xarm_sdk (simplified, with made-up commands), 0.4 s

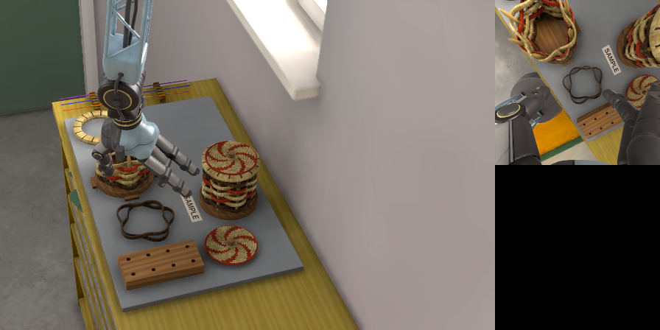R 557 9 152, 12 14 -98, 77 -64 1, 98, tips 0 -63 177, 30 125 157, 0 58 179, -30 124 157. Base. Camera 118 -1235 1315, 38 66 -65, 89 -45 7
arm.set_servo_cartesian([557.1, 8.6, 152.2, 179.7, -10.8, 50.5])
arm.set_gripper_position(549)
arm.move_thumb(0.0, -63.2, 176.5)
arm.move_index(30.3, 124.7, 157.0)
arm.move_middle(0.0, 58.5, 178.6)
arm.move_ring(-30.3, 124.3, 157.0)
base.move(0.0, 0.0, 0.0)

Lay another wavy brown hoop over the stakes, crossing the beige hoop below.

arm.set_servo_cartesian([559.4, -24.9, 113.2, 179.4, -15.2, 67.7])
arm.set_gripper_position(675)
arm.move_thumb(0.0, -74.3, 175.7)
arm.move_index(30.3, 124.5, 157.5)
arm.move_middle(0.0, 70.3, 178.0)
arm.move_ring(-30.3, 124.5, 156.8)
